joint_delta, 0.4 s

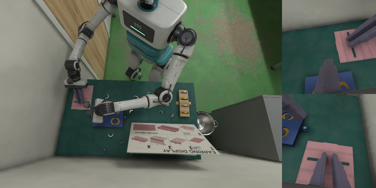R joints 44 28 -43 85 -131 61 -1, 644 -109 17, 54 40 -74, 60 -80 0, 14. L joints 62 17 -54 68 -115 64 -16, 660 11 65, 38 -52 -77, -80 -60 0, 0. Torso joints 340. Base. Camera 560 337 892, -24 -17 -96, -62 78 2

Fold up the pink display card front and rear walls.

R511509504533504530521552 L534421491373502471460501 B500500500
